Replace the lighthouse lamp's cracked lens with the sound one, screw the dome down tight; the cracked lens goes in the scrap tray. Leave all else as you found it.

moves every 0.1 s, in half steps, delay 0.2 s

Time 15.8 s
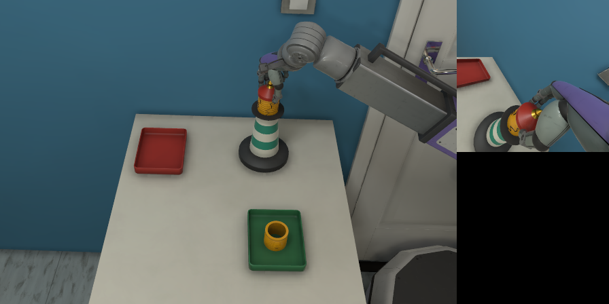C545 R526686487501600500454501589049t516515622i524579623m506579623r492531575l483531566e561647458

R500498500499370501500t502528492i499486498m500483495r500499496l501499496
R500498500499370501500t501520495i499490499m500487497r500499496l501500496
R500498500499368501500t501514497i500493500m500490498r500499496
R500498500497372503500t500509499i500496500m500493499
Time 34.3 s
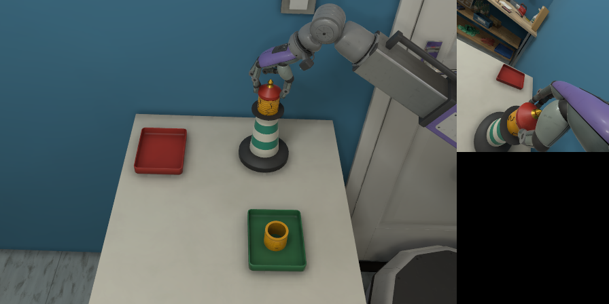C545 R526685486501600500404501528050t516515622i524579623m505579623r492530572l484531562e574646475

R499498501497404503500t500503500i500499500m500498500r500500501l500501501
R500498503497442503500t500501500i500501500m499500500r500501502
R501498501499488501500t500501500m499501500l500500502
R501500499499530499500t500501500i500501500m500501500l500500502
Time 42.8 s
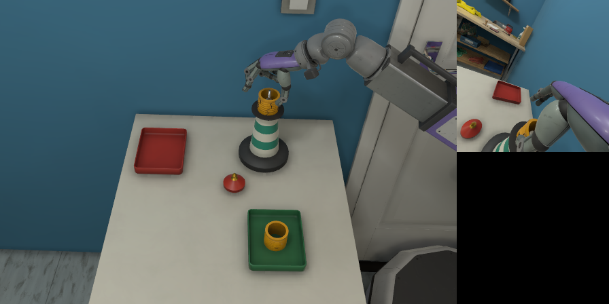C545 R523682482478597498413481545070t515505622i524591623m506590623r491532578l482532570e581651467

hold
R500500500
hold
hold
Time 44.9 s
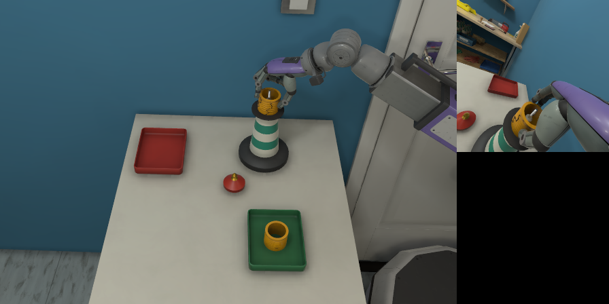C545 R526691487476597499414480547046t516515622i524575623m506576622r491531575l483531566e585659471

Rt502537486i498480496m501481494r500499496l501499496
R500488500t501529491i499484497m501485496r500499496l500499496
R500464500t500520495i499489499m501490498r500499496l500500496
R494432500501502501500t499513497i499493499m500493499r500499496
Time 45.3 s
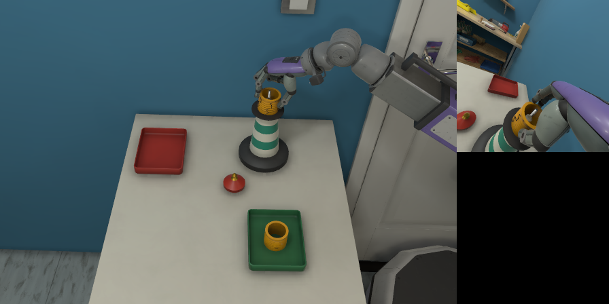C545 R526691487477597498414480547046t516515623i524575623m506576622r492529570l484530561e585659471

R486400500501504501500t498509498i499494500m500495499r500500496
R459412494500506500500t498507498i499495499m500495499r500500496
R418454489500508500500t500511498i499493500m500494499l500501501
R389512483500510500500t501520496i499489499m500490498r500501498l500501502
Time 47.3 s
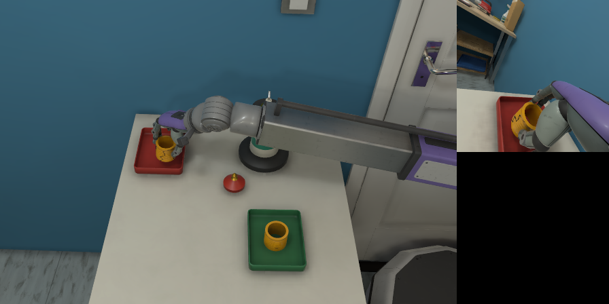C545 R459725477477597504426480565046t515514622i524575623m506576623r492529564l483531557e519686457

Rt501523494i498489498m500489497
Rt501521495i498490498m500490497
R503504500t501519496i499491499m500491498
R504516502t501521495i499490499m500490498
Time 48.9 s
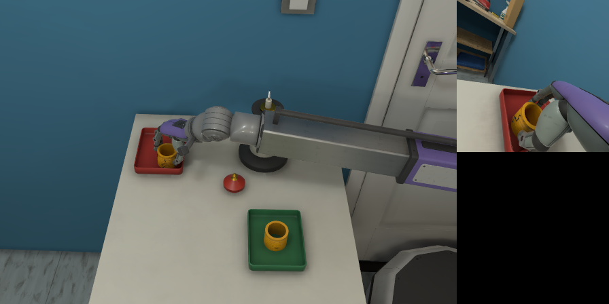C545 R460733478477597505427480566051t515512623i525578623m506578623r493529565l483531557e519692457

Rt500493499i500510499m500510499r499499506l500499507
Rt500497500r499501509l500500506
R503494500t500501500i499503500m500503500l500500506
R507474499r499502505l500502507
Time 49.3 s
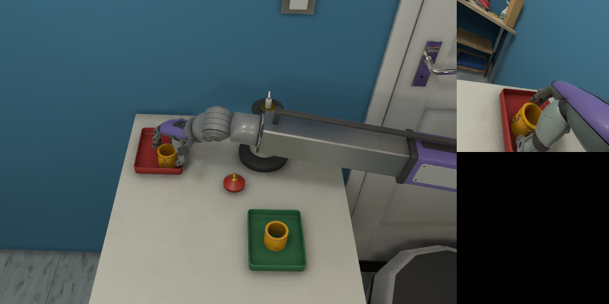C545 R460733478477597505428480566068t515505622i524587623m506587623r492528570l483530562e519692457

R519454494
R542444472499500499500r500501502
R564450448499500496500r500501501l500501502
R583466425499498493500
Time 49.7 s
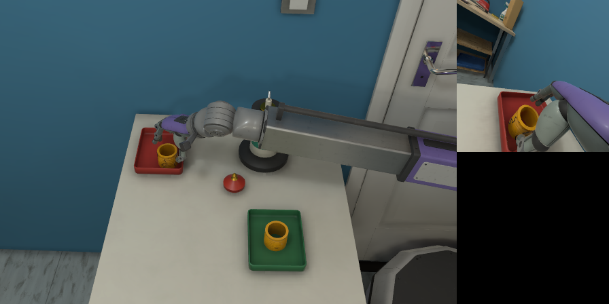C545 R463726476477597504428480566068t515506622i524589623m506589623r491531577l482532569e522686455

R594486413499498490500
R598496406498498489500l500500501
R599500404498500489500
R598500406498500489500
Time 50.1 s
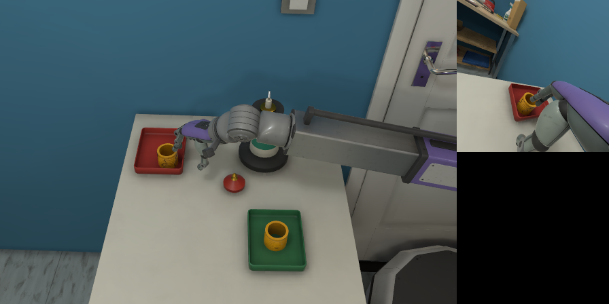C545 R481721460482598503426484565068t515506622i524589623m506589623r491532578l482532570e537681442

R599500404498498489500
R599500404498498489500
R599500407498498489500
R598500406498500489500
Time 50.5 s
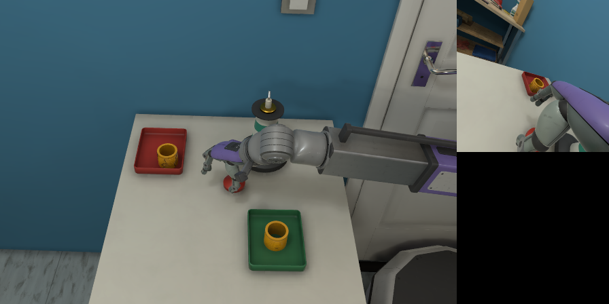C545 R498722443488599502425489565068t515506622i524589623m506589623r491532578l482532570e550681430

R598500406498500489500
R595500408498498489500
R588502418498498489500
R564512440497498491500
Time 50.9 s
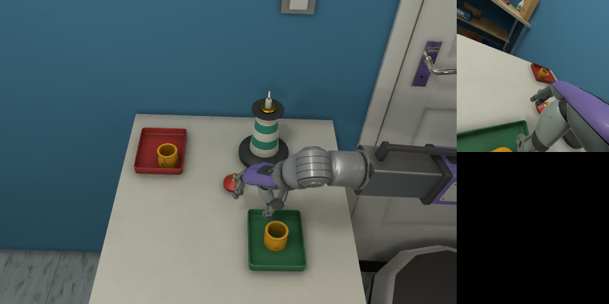C545 R517722425494600501424495565068t515506622i524589623m506589623r491532578l482532570e565680415

R540520460497500494500
R518518481
hold
hold
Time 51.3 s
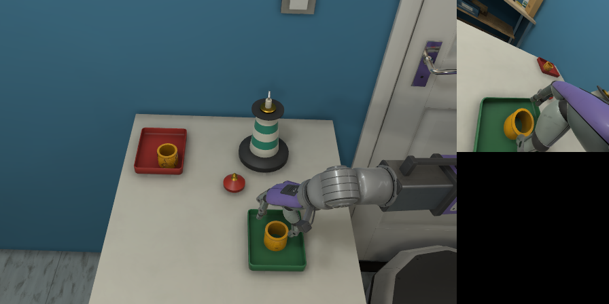C545 R528725414499600500424499565068t515506622i524589623m506589623r491532578l482532570e576681405

R501498501
hold
R501506501
R501522504
R501534504500498497500t500503500i500498500m500497500
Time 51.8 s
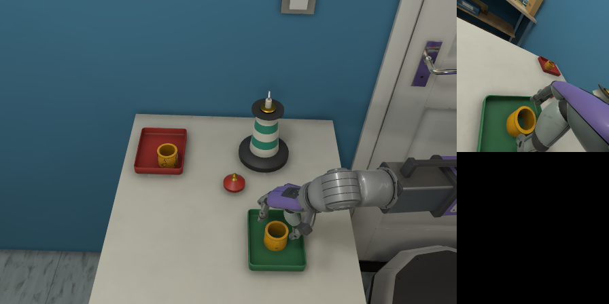C545 R529725413499600500424499565068t515506622i524589623m506589623r491532578l482532570e576681405

R501534504t500507500i500495500m500493500
R500524503t500510500i500492500m500490500
Rt500510500i500490500m500489500
Ri500495500m500495500
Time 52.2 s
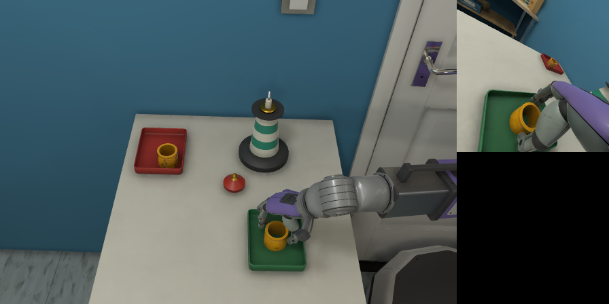C545 R529732414501600500423500564059t515511622i523585623m506584623r491532578l482532570e576686405

R501498501t500496500i500495500m500500499
Rt500503499m500494499
Rt501523495i499487499m500484496r500499496l501500497
Rt504542486i498480497m499477493l502499496
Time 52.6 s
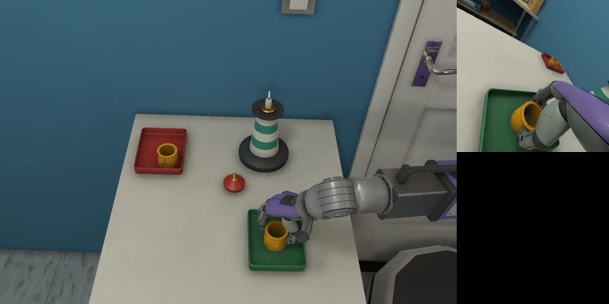C545 R529732414501600500423500564050t515513622i524578623m506579623r491532578l482532570e576687405

Rt504545482i498478495m499476491r500499496
Rt504546481i498475494m499473490r500499496l502499496
Rt504543483i498476495m500474491r500499496l501499496
Rt503539485i498479496m500477492r500499496l501499496
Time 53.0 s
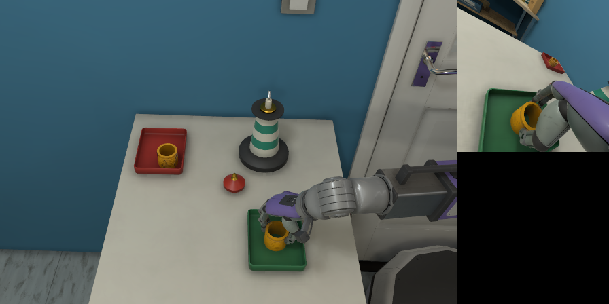C545 R529732414501600500423500564045t516516622i524576623m505576623r492531575l483531566e576687405

Rt502532489i498483497m501481494r500499496l501499496
Rt501523494i499488499m501485497r500499496l501500497
Rt500516496i499492499m501488497r500499496l500500497
Rt500512498i499493500m500490498r500499496
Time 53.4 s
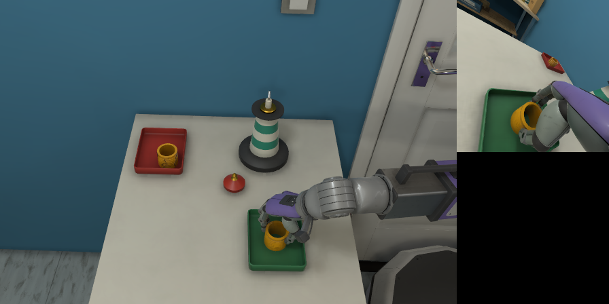C545 R529732414501600500423500564046t516516622i524576623m506576623r492529570l484530560e576687405

R500500503t499508498i499495499m500492498r500500496l500501498
Rt500507499i499496500r500500496
Rt500511498i499495499m500492498
Rt501519496i499491499m499488497r500501498l501500502
R501496501t502529492i498486498m499484495
R501476501t502533491i498485498m499482495l500500501
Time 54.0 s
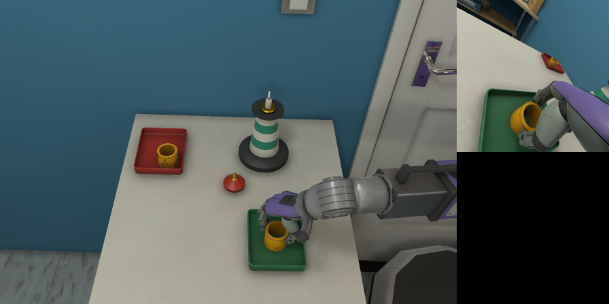C545 R529732414501600500423500564047t515514622i524576623m507576623r492529565l483531557e576687405

R501450504t502533490r500500498
R501422521499498501500t502532491
R499404542500496500500t502528492i498486498m500483495
R498400571500494500500t501525494i498488499m500485496l501500500
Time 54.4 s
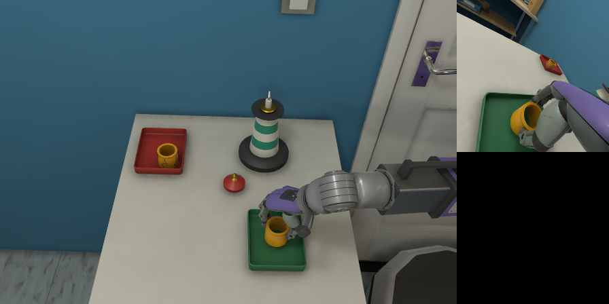C545 R529726414501600500423500564046t516515622i524576623m506576623r492529565l483531557e576683405

R497406590500492500500t501521495i499490498m500487496
R498412603500492500500t500518496i499491499m501488497
R498416603500492500500t500515497i499493499m501490497r499500498
R498414603501490501500
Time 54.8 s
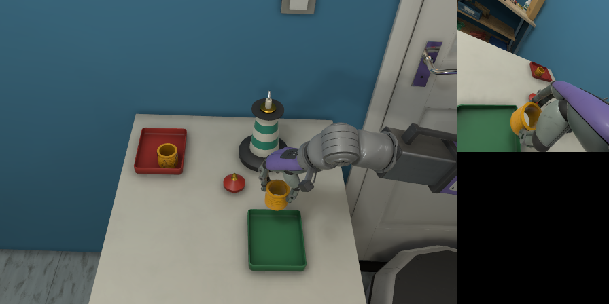C545 R528708429500600500420501560046t516515622i524576623m506576623r492529564l483531557e575668416

R496416605501490501500t500518496i499492499m500488497
R496418607501490501500t501523495i499489499m500486497
R496422610500492500500t501526494i499488499m499485496
R496430613500492500500t501527493i498488498m499484495
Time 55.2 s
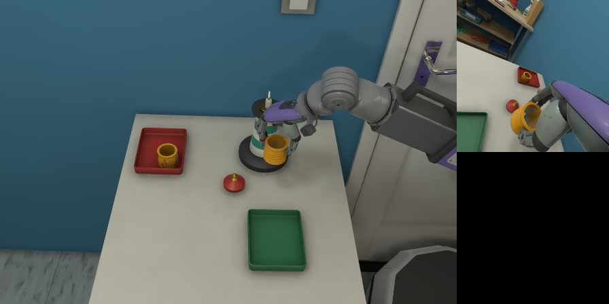C545 R527691449500600500416500555046t516515622i524576623m506576623r492529564l483531556e575654434

R497436617500492500500t501524494m500485495
R498448615501492501500t501522495i498490499m500487496
R498458606501492501500i499490499
R499478583500494500500t501525494i499489499m500486496
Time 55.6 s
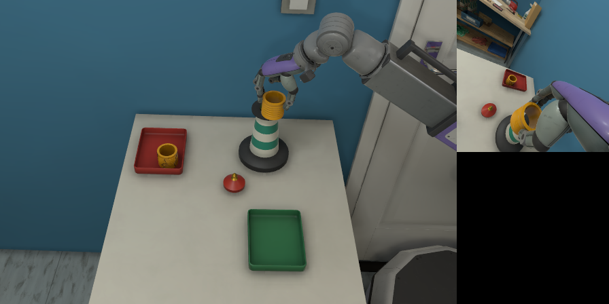C545 R526677472500600499413501550046t515515622i524575623m506575623r492529564l483531556e573641455

R498494557500496500500t501523494
R501502527t501522495
R501500510t501521495i498490498m500487496
Rt501520496i498491499m500487497
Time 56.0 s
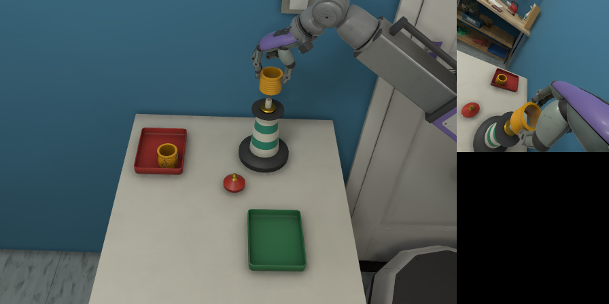C545 R525674487500600499411501546046t515515622i524575623m506576623r492529564l483531556e572636471

Rm500488497
Rt501524494i499489499m500486496
hold
Rt501522495
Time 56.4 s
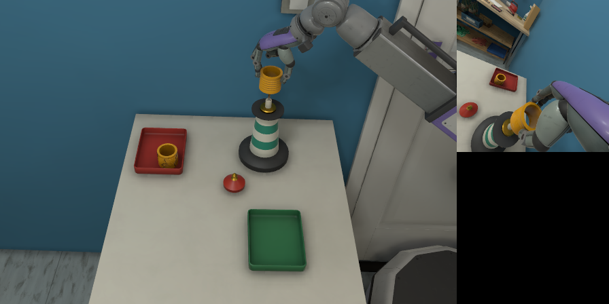C545 R525674487500600500411500546046t515515622i524576623m506576623r492529564l483531556e572637472

R501498499t501521495i498490498m500487496
Rt501520496i498491499
Rt501519496m500488497
Rt501524494i499489499m500486496
Rt501525494
Rt501523495
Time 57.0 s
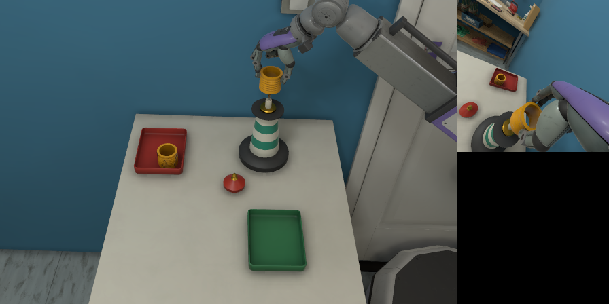C545 R525674487500600500411500546046t516515622i524576623m506576623r492529564l483531556e572637471

R501506499t501521495i498490498m499487496
R501522499t501520496i498491499
R500540500t501519496m500488497
R501554501500498500500t501524494i499489499m500486496
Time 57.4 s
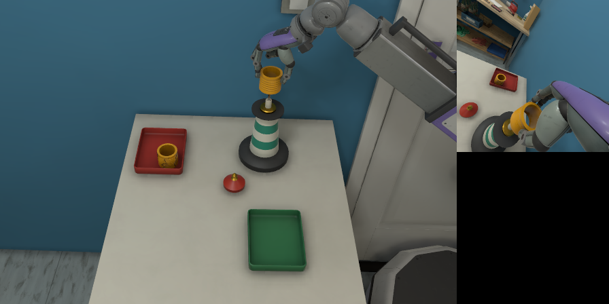C545 R525674487500600500411500546046t516515622i524575623m506576623r492529564l483531556e572637471

R501556501t501525494
R503552500t501523495
R501540499t501522495
R501528499t501521496i499490499m500487497
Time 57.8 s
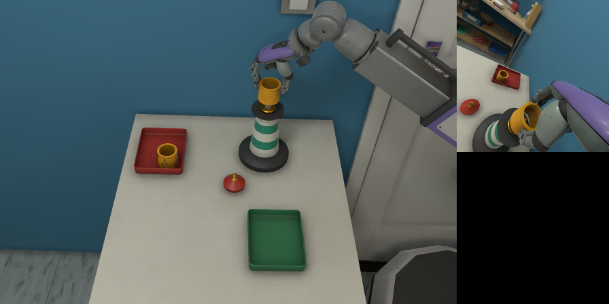C545 R525684487500600500411500545046t516515622i524576623m506576623r492529564l483531556e573645471

R501516501t500511498i499495499m500493498r500500499
R501506501500502500500t500501500i499500500m500500499r500500501l500500501
Rt500499500i500501500m500501500r499500500l499500500
Rr500500499l501500500
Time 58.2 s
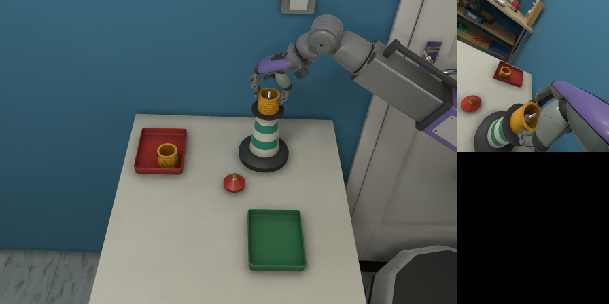C545 R525691487500600500411500546047t516514622i524576623m506576623r492529564l483531556e573652471

Rt500499500i500501500m500501500r500500499l501500500
hold
Rt500495500i500505500m500505500r500500501l500500501
Rt500492499i500509500m500508500r500500505l500501505
Rt500492500i500511500m500510500r499501510l500499507
Rt499497500l500501507
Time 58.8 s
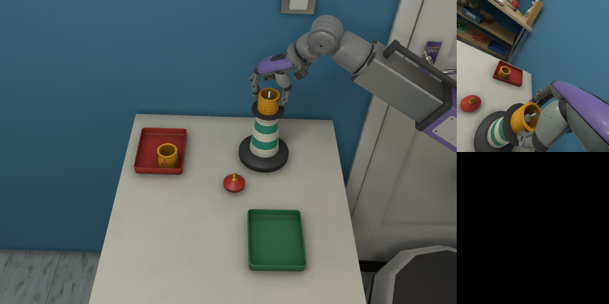C545 R525691487500600500411500546053t516511622i524579623m506579623r492529565l483530556e573652471

R501494499i500503500r499502507l500501507
R501474499i500502500m500503500r500502504l500502507
R495456491i500501500l500501506
R474470461500496500500r500500501l500501502
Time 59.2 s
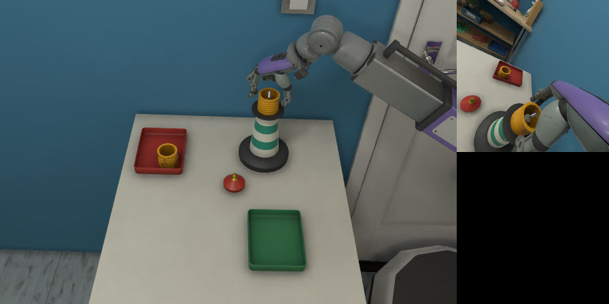C545 R525691487500600500411500546070t515505622i524590623m506589623r491530575l482531565e573651471

R452504428500490500500l500501502
R440544406500486500500
R438572405500486500500
R445594415500486500500
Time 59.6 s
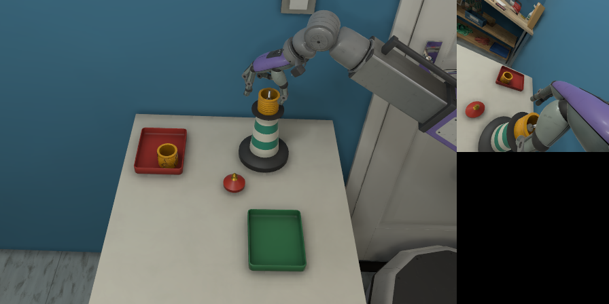C545 R521686480500600500410500544071t515505622i524590623m506591623r491531578l482532569e569647466

R454608431499486501500
R466618447499486501500
R477618464499486501500
R489600483500488503500
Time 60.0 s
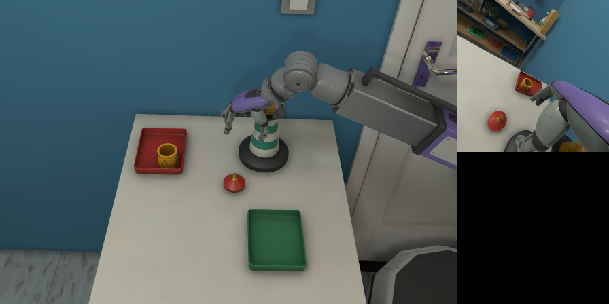C545 R509703463501600500406501535071t515505622i524590623m506591623r491531578l482532570e560662453

R497572494500492503500
R503538500
R503512500500498500500
hold
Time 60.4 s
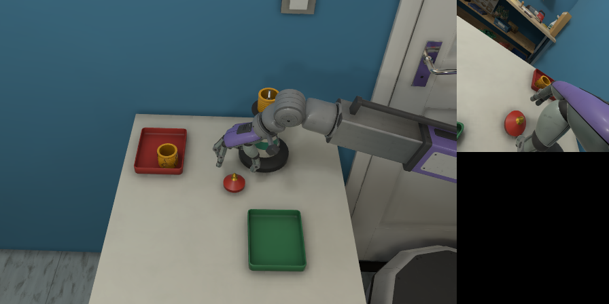C545 R506724458500600500404500527071t515505622i524590623m506591623r491531578l482532570e558679451

R501498501
hold
hold
R499514501
R494532503
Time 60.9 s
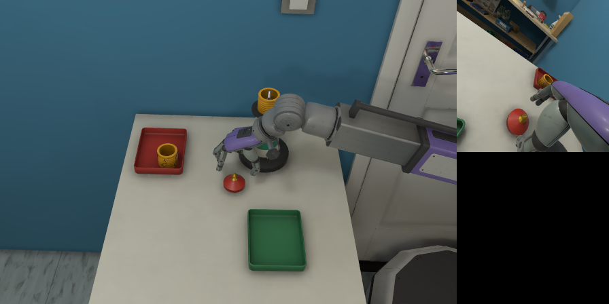C545 R506726458500600500404500526071t515505622i524590623m506591623r491531578l482532570e558681451

R494550503
R497554503t500502500i500499500m500499500
R501546501t500505500i500495501m500495500
R501532501t500509500i500492500m500492500
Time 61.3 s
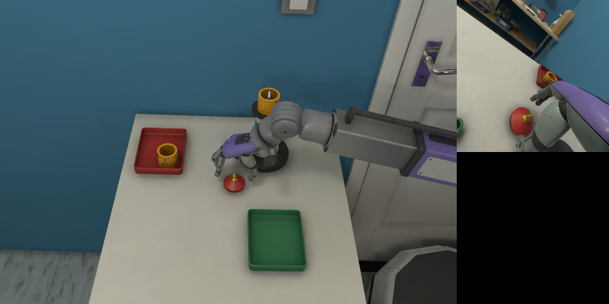C545 R505733458500600500404500526071t515505622i524590623m506591623r491531578l482532570e557686451

R501518501t500510500i500490500m500490500
Rt500508500i500491500m500495500
Rt500499500i500501500m500495500
Rt501503499i499496500m500495499
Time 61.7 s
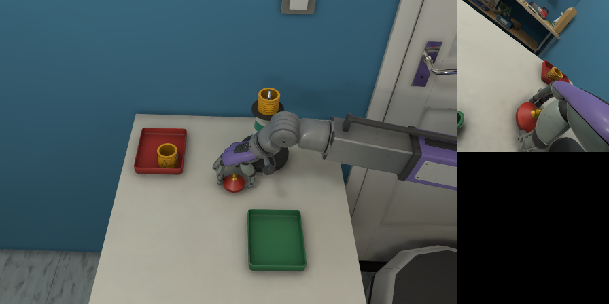C545 R505739458500600500404500526054t515513622i524581623m506582623r491531578l482532570e557692451

Rt502523495i498486499m500486497r500499496l501499498
Rt504541486i498477496m500479493l501499496
Rt504545483i498476496m500477492r500499496l502499496
Rt504545482i498473494m499474491r500499496l502500496
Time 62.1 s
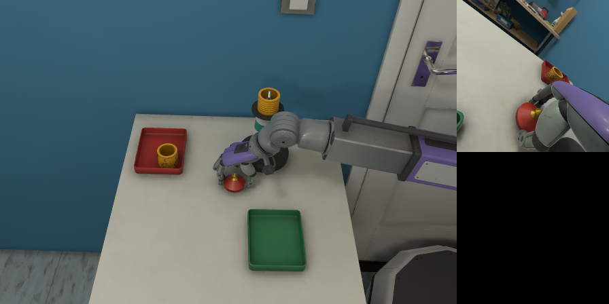C545 R505739458500600500404500526050t515514622i524579623m506579623r491531577l482532569e557692451

Rt504543483i498475495m499475492r500499496l502500496
Rt503539486i498477496m500477493r500499496l501499496
Rt502533489i498481497m501481495r500499496l500499496
R501484499t501525494i498486499m500485497r500499496l500499496
